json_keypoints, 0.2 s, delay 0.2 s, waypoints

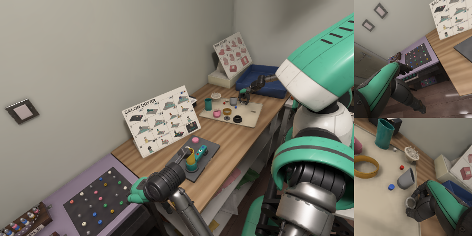R 438 -576 19, 0 0 -100, 93 -36 0, 17, tips 15 24 125, 15 70 125, 6 43 69, -10 40 61, -21 40 55. L 445 429 278, 0 0 -100, -100 0 0, 96, tips 15 12 123, 21 -106 124, 4 -106 125, -13 -107 122, -28 -104 102. Base. Camera 164 602 799, 49 -64 -59, -84 -52 -15
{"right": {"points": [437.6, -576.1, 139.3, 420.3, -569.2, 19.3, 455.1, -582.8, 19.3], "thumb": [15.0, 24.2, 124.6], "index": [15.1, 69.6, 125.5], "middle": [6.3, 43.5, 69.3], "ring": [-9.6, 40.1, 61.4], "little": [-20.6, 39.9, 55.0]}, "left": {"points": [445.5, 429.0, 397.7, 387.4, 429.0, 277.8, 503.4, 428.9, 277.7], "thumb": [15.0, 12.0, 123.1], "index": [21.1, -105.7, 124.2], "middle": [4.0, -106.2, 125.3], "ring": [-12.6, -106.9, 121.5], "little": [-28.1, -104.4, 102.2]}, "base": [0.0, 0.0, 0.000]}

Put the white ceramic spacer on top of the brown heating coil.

{"right": {"points": [437.6, -576.1, 141.2, 426.7, -571.7, 21.2, 448.8, -580.3, 21.2], "thumb": [15.4, 34.1, 122.8], "index": [16.1, 59.4, 123.6], "middle": [6.3, 43.5, 66.3], "ring": [-9.6, 40.1, 58.4], "little": [-20.6, 39.9, 53.0]}, "left": {"points": [445.5, 428.9, 397.7, 387.4, 428.8, 277.7, 503.4, 428.8, 277.7]}, "base": [0.1, -0.2, 0.000]}
